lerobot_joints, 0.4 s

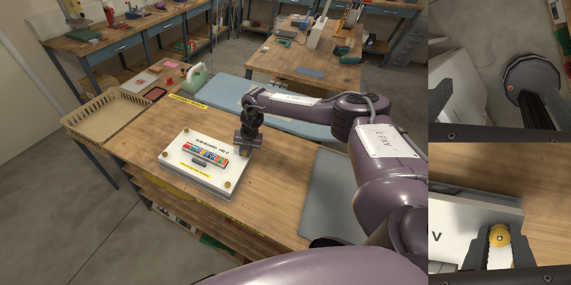R joints 78 44 -101 66 -69 0 -34, 550 -331 947, 0 0 -100, -55 -84 0, 23. L joints 4 127 -8 117 -69 32 132, 367 430 1221, 0 0 -100, 22 -98 0, 110. Torso joints 889. Base. Head -21 49. Camera 129 -27 1597, 61 -23 -75, -35 -94 0
{"right_j1.pos": 77.7, "right_j2.pos": 43.7, "right_j3.pos": -100.9, "right_j4.pos": 66.0, "right_j5.pos": -68.6, "right_j6.pos": -0.3, "right_j7.pos": -33.8, "right_grip.pos": 21, "left_j1.pos": 4.4, "left_j2.pos": 127.4, "left_j3.pos": -7.5, "left_j4.pos": 117.3, "left_j5.pos": -69.1, "left_j6.pos": 31.7, "left_j7.pos": 131.9, "left_grip.pos": 100, "t1.pos": 888.9, "forward.pos": 0.0, "left.pos": 0.0, "turn_left.pos": 0.0, "pan.pos": -20.6, "tilt.pos": 48.7}

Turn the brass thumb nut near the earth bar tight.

{"right_j1.pos": 72.5, "right_j2.pos": 44.1, "right_j3.pos": -91.2, "right_j4.pos": 64.6, "right_j5.pos": -72.3, "right_j6.pos": -5.4, "right_j7.pos": 16.2, "right_grip.pos": 14, "left_j1.pos": 4.3, "left_j2.pos": 127.3, "left_j3.pos": -7.4, "left_j4.pos": 117.3, "left_j5.pos": -69.0, "left_j6.pos": 31.6, "left_j7.pos": 131.9, "left_grip.pos": 100, "t1.pos": 889.2, "forward.pos": 0.0, "left.pos": 0.0, "turn_left.pos": 0.0, "pan.pos": -20.6, "tilt.pos": 48.7}
